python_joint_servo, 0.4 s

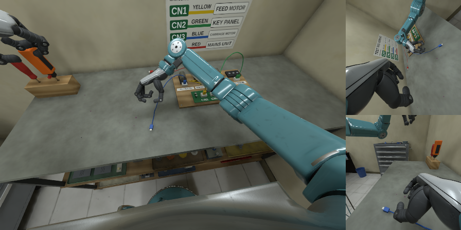R joints 74 5 -47 59 95 -92 -19, 492 34 889, -64 14 -76, 21 98 0, 16, tips 17 25 107, 17 68 108, 7 44 74. L joints 91 64 -39 112 94 -88 -24, 502 289 1092, 34 16 -93, -43 90 0, 14, tips 17 -26 106, 18 -67 108, 6 -44 74. Torso joints 209. Base. Camera 181 -11 1250, 56 -8 -83, -15 -99 0
right.servo_j([1.290, 0.084, -0.814, 1.027, 1.666, -1.613, -0.328])
right.gripper.move(0.016)
right.move_thumb(0.017, 0.025, 0.107)
right.move_index(0.017, 0.068, 0.108)
right.move_middle(0.007, 0.044, 0.074)
left.servo_j([1.590, 1.117, -0.688, 1.962, 1.640, -1.528, -0.424])
left.gripper.move(0.014)
left.move_thumb(0.017, -0.026, 0.106)
left.move_index(0.018, -0.067, 0.108)
left.move_middle(0.006, -0.044, 0.074)
torso.move(0.209)
base.move(0.000, 0.000, 0.000)

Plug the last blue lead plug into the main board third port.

right.servo_j([1.194, 0.117, -0.831, 1.154, 1.637, -1.565, -0.295])
right.move_index(0.017, 0.069, 0.108)
right.move_middle(0.007, 0.044, 0.073)
left.gripper.move(0.015)
left.move_thumb(0.016, -0.026, 0.107)
left.move_index(0.018, -0.068, 0.108)
